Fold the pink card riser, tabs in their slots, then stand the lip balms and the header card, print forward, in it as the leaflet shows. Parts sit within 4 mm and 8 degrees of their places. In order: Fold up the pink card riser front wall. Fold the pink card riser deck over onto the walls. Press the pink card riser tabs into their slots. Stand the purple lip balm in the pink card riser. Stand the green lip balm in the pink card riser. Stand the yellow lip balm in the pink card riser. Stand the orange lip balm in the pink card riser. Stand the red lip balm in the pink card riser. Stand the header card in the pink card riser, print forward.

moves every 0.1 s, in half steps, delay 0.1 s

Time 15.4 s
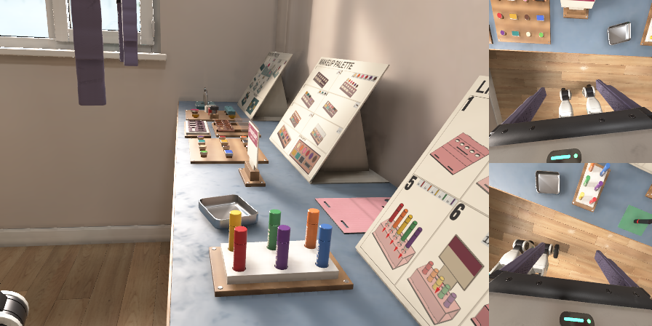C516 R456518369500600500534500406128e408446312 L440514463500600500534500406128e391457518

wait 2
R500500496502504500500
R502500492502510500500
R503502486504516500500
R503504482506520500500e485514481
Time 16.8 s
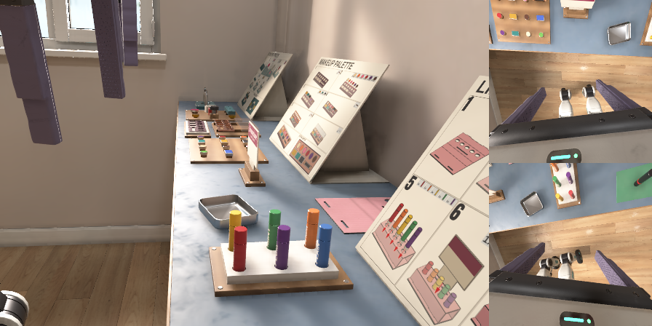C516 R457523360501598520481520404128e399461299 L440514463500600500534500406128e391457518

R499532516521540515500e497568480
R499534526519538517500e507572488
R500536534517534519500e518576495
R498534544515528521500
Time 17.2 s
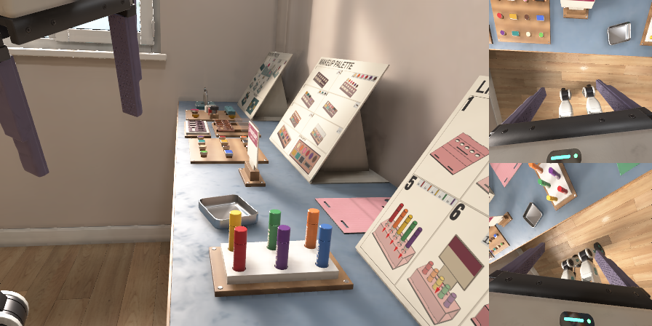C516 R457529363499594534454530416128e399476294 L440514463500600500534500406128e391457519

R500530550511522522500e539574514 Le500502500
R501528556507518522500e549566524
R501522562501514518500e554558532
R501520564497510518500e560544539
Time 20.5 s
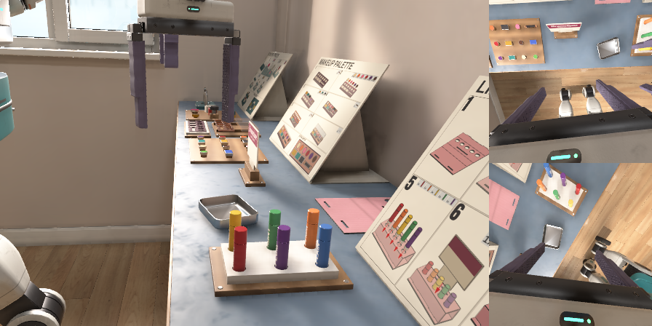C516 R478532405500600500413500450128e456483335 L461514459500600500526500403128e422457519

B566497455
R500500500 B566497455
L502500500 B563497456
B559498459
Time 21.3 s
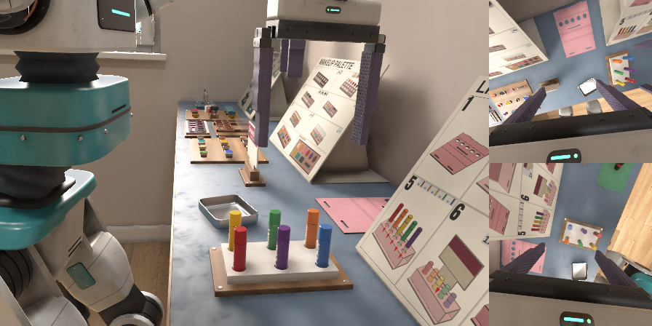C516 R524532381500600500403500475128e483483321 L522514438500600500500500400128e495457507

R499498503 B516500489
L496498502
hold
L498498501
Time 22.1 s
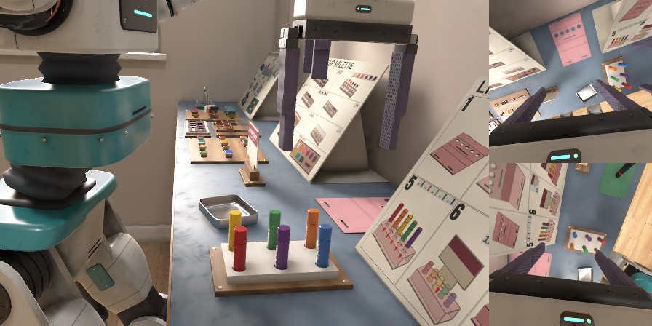C516 R530532377500600500402500478128e487483318 L530514434500600500496500400128e505457504

L488548499501490479460
L479586499503484463460
L481564498501490473460e509530514
L495520498499496489500e520556504
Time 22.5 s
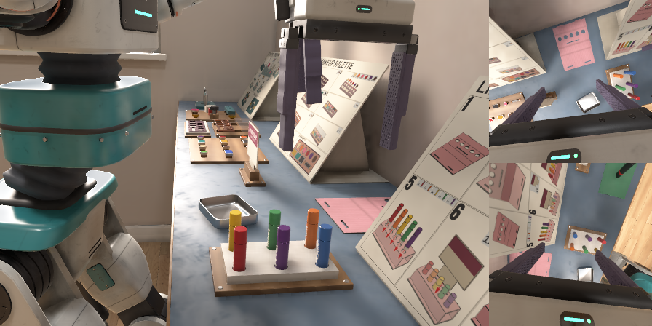C516 R530532377500600500402500478128e487483318 L527525434516599502503502400128e505458506

L500504500500498500460e522566499
L500502500501500502460e519566493
L500500500500500500465e516566488
L500500500500500500500e514568487
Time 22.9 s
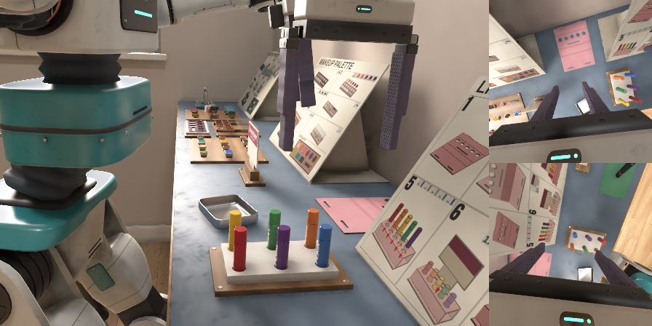C516 R530532377500600500402500478128e487483318 L527526433518598502504501400049e509471506

R507504510500500500460 L497512499500498496500e509558487
R531514552500502500460 L487550495502490477500e503516496
R555524594500502500460 L480586490503482459500e499468487
R564528614500502500460 L481596482505484449500e503468450
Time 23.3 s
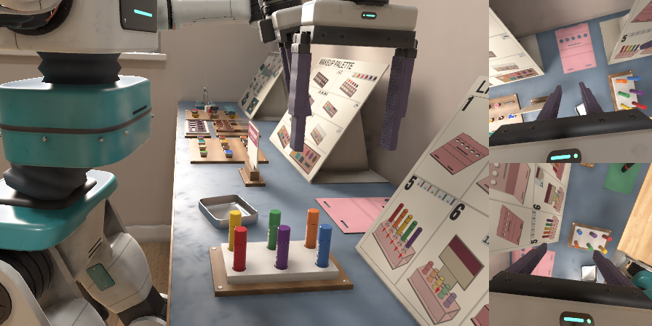C516 R534534384500600500402500479107e490483322 L525533432529595504510501400045e511481504

R566530613502502499474 L485588472506490446500e508510408
R566538608501502497500 L488576455507496444500e506540380
R564550605501502497500 L492568444507500444500e490552357
R560572591501504497500 L491562438509500443500
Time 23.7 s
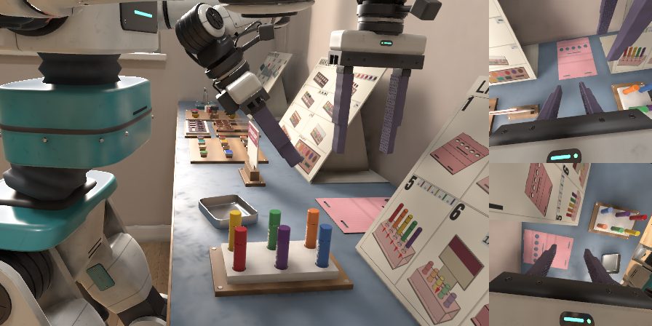C516 R548542408499600499402499480070e503485346 L522552425565575511516501401045e512482486

R557590575501504497500 L493552442509500447500e460570367
R553606561501504497500 L495528465504502467500
R545602550500504496500 L498508490
R526564528
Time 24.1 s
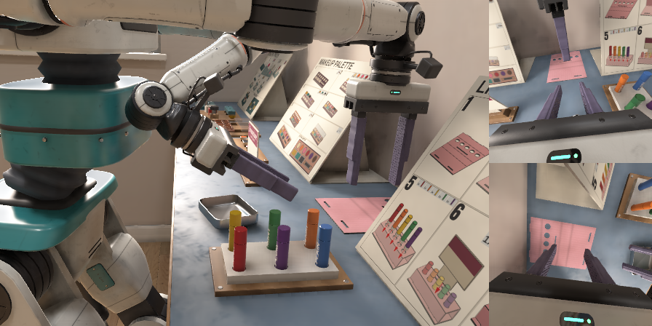C516 R559559422498600500401498483070e507492369 L521561415585551514516500401045e505494460

R511522508
R504500500503502496500
R502500499
hold
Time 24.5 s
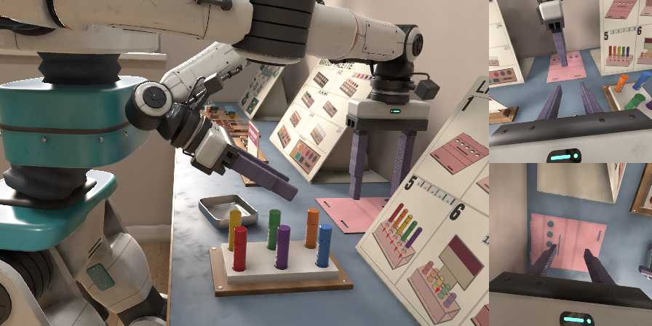C516 R562567426500600500401500485070e507496375 L521561415585551514516500401045e506494460

R500506500
R503524501
R504540500
R503538501500502500500
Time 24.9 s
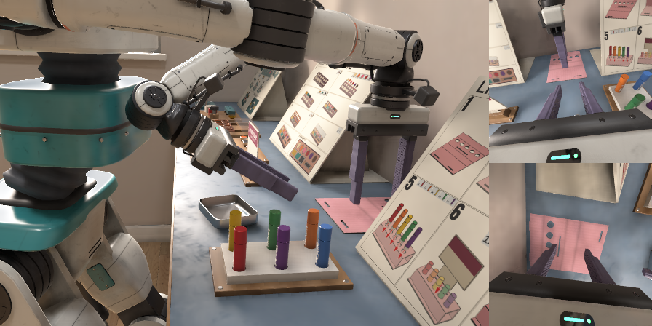C516 R562570426500600500401500485070e507497375 L521561416585552514516500401045e506494460

R500524500
R500512500500500500500
R496506500
R474506497
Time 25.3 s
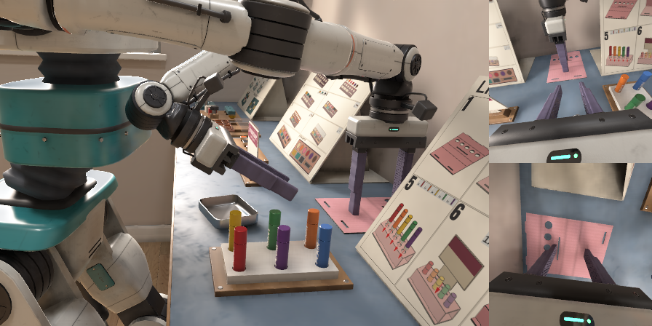C516 R562574426500600500401500485070e506500376 L521561416585552514516500401045e506494460

R453506493
R442506490
R439506489
R440506490
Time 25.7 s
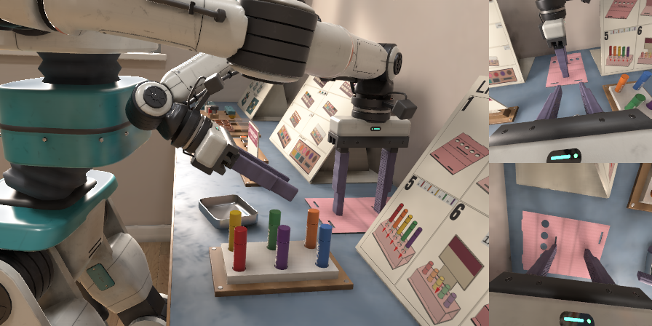C516 R553574424501600500401501485070e506500367 L521561416585552514516500401045e506494460

R446506492
R467506496
R488500497
R499488498
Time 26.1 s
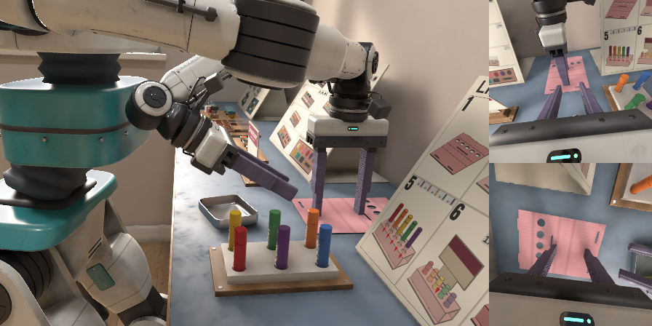C516 R544574423500600500401500485070e505501359 L521561416585552514516500401045e506494460

R511470499500500500540 L504502500
R535458499499500503500 L517508503
R558458497500500504500 L532516507
R568460495498500505500 L539518508500502500500
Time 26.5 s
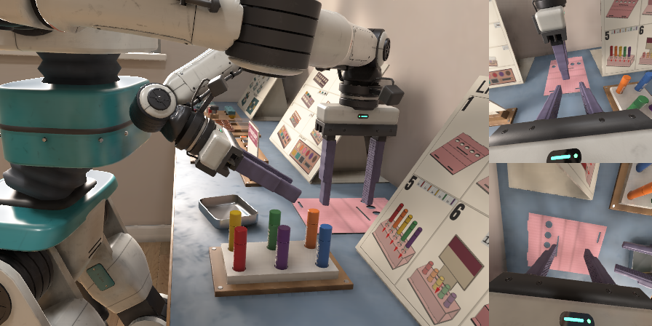C516 R548569423499600500401499485070e506498361 L522561416585551514516500401045e506494461

R561462494500500504500 L535516508
R534476497 L520510504
hold
L500500500
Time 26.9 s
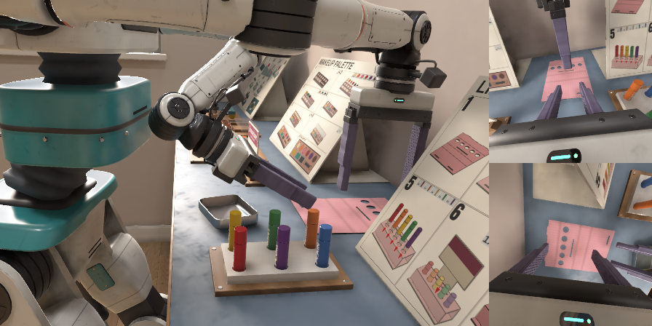C516 R559562422495600500401495485110e507493371 L529565417585551513515500401045e507493464

hold
hold
R504506500 L502504499
R520540500498502501500 L507524501500502500500
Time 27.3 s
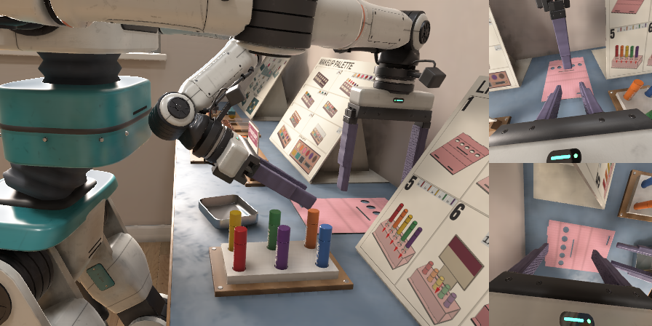C516 R559562422496600500401496485110e507493371 L529565417585551513515500401045e507493464

R534574502498504501500 L512544503500504500500
R523566502 L510546502
R507536501 L503536501
R495514498 L497522499
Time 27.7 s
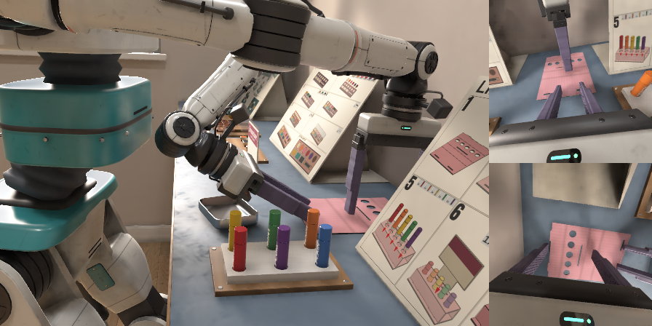C516 R564574422495600499401495487110e506498380 L531572418586550512514500401045e507497463

R491506500
R493504499 L494520501499502507500
R490500498
R488492499
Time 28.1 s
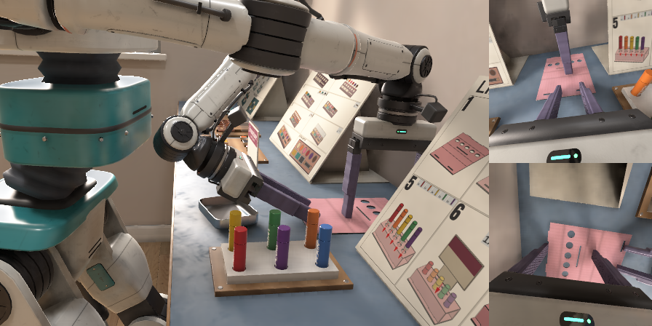C516 R563574422497600499401497487111e506499377 L531572418587549512514500401045e506497463

R491484500
R489478501
R487472500
R482466500
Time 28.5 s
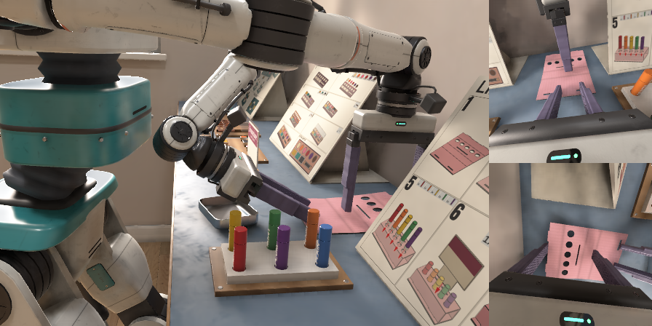C516 R563571421498600499401498487112e507498374 L531572418587549512513500401045e506497462

R479462499
R473460499
R469462499
R466466498
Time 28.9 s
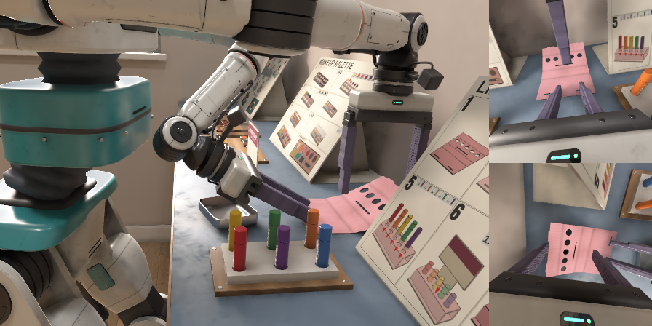C516 R560563421498600499401498487112e507494370 L531572418587549512513501401045e506497462

R471474498
R501494502
R532518507501500506500
R541538507
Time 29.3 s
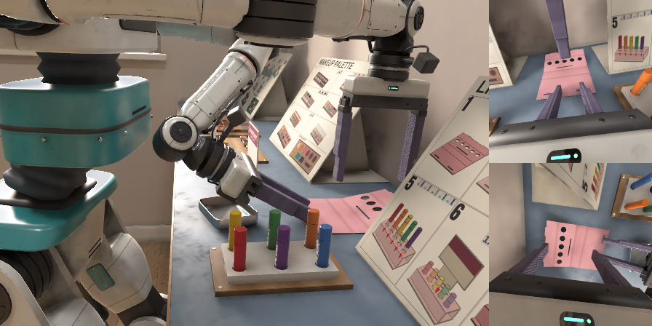C516 R558558421497600499401497487110e507491367 L531572418587549512513501401045e506497463

R533552504
R521558501
R510552502
R504532500
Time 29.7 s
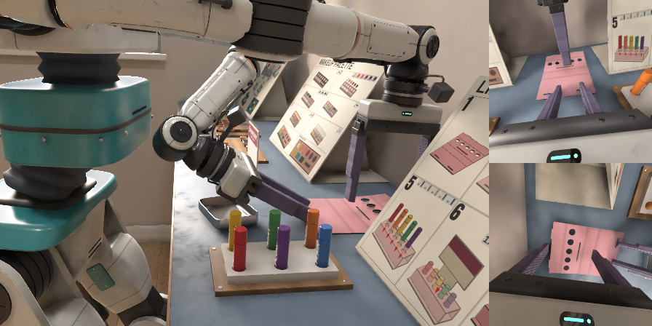C516 R564568422495600499401495487110e507495378 L531572418587549512513501401045e506497463

hold
hold
hold
R501512497
R498522496500502500500
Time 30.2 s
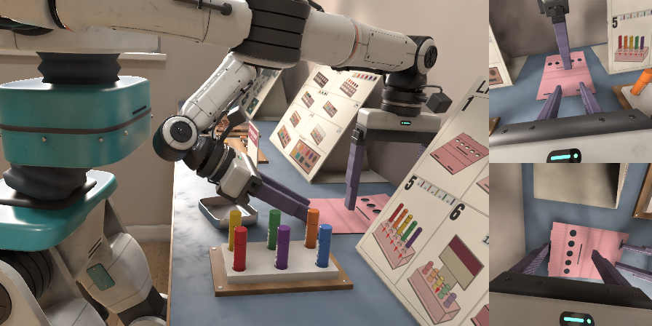C516 R564571422496600499401496487110e506497378 L531572418586549512513501401045e506497463

R494518496
R490502498
R487476500
R484452499
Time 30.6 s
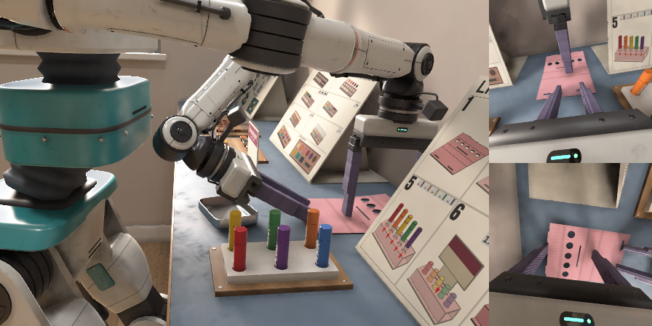C516 R563573421496600499401496488111e506499376 L531572418586549512513501401045e506497463

R475438498
R465436496
R458442495
R454448495
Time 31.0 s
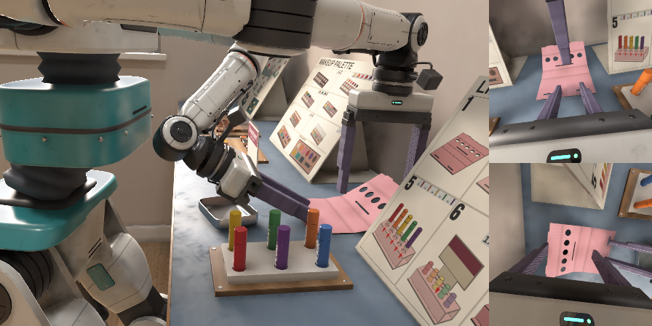C516 R559563421497600499401497488111e507493368 L531572418586549512513501401045e506497463

R451456494502500499500
R454464495502500495500
R472480497
R493494499
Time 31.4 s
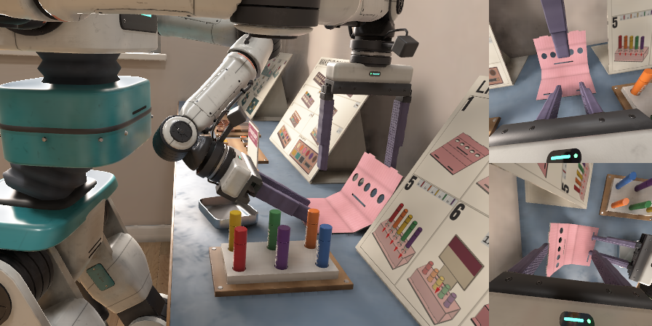C516 R548551420501600500401501489111e506489357 L531572418586549512513501401045e506497463

hold
R500500500500500500460
R500500500500500500460
R502502499500500500460
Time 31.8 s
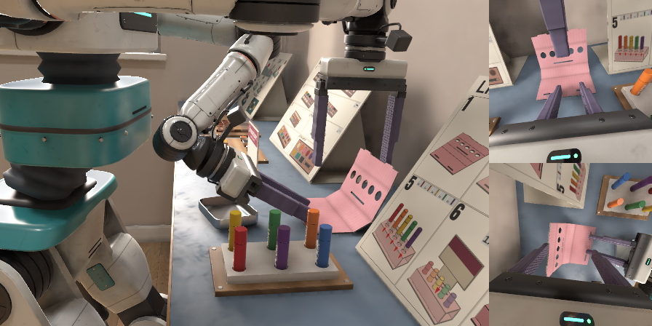C516 R547550420501600500401501489111e506488357 L531572418586549512513501401045e506497463

hold
R500504500499500503460
R500504500499500503460
R500504500501500502460
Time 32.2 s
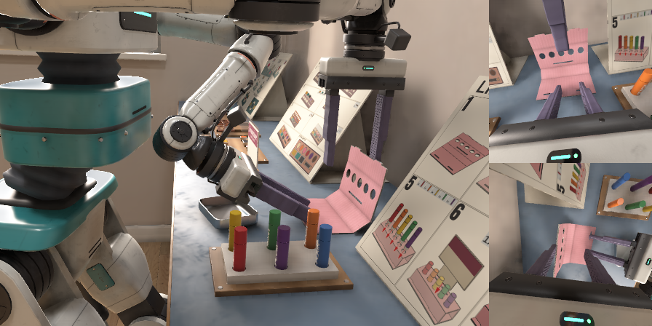C516 R547550420501600500401501489071e506488357 L531572418586549512513501401045e506497463

R500502500501500502460
R500502500501500502460
R500504500500500500469
hold
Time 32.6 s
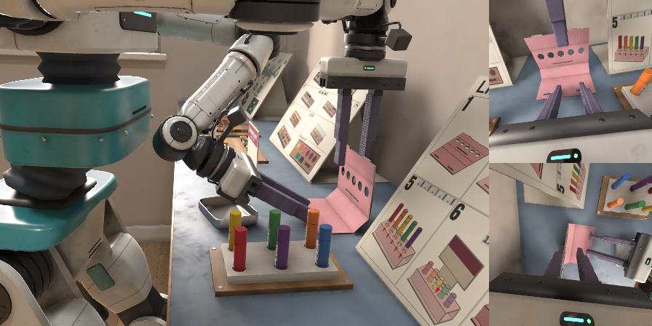C516 R547549420500600500401500489031e506488357 L531572418586549512513501401045e506497463

hold
hold
R499504498499500503500
hold
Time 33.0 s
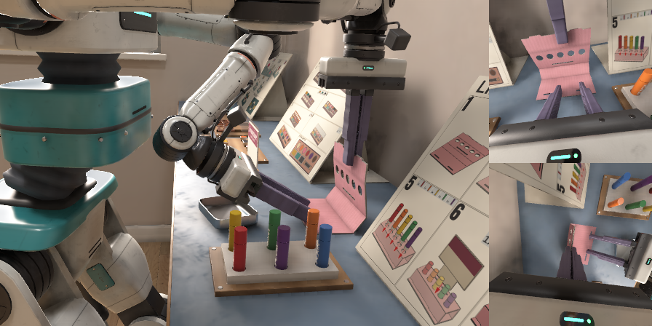C516 R547549420501600500401501489002e506488356 L531572418586549512513501401045e506497463

hold
hold
R501502497500500487500
R501498497503500472500
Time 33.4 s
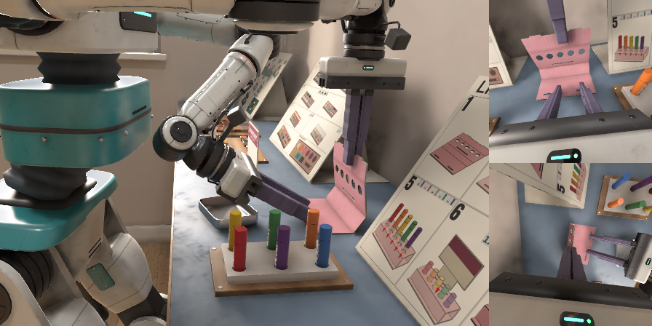C516 R547549420501600500401501488002e506488357 L531572418586549512513501401045e506497463

R499502498504500465500e488508455 Le501506506
R506510499503500463500
R518516500503500463500
R529524502504500467500
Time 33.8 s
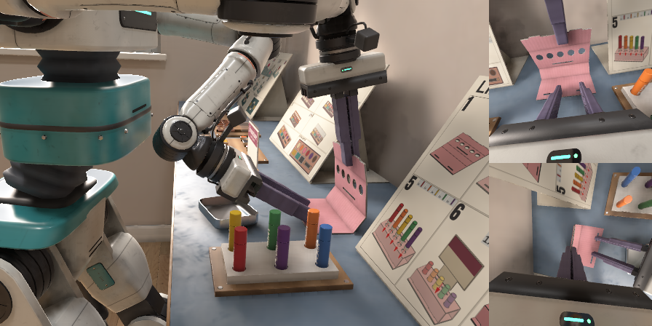C516 R547549420522597503403523489002e504489347 L531572418586549512513501401045e506497463

R550534503503500472500
R565542507502500475500
R562550506501500479500
R553552504501500484500
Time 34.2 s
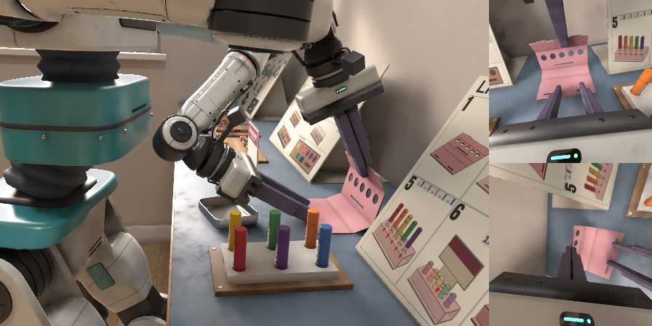C516 R557555421546588506412547490002e503493346 L531572418586549512513501401045e506497463

R537546503502500486500
R521534501502500490500
R506506499498500510500
R496482497496500529500
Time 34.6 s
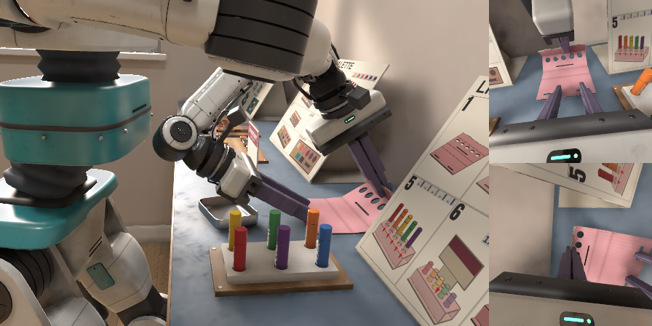C516 R565563422556583507418556490002e503499347 L531572418586549512513501401045e506497463

R489470496495500537500
R486470498496500535500
R486476498497500526500
R488482497497500517540
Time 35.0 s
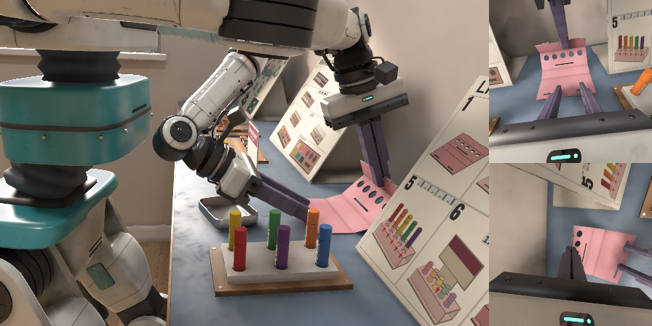C516 R562558422533594504406533489002e505493352 L531572418586549512513501401045e506497463

R492490497499500507540
R499498498499500503540
R502502499500500500540
R503500501500500500540
